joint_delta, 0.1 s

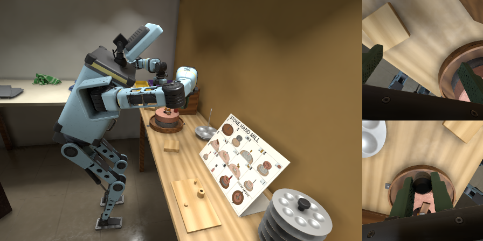R joints 131 24 -88 95 -78 96 -55, 496 -80 1025, 0 -1 -100, -80 -61 1, 24. L joints 122 72 -84 131 97 -96 -83, 380 311 966, 0 0 -100, 61 -80 0, 110. Torso joints 393. Base. Camera 230 -1137 1476, 21 87 -45, 98 -18 11

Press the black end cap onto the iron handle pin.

R505404501433505493529476 L498500499500498502499500 T501 B500500500
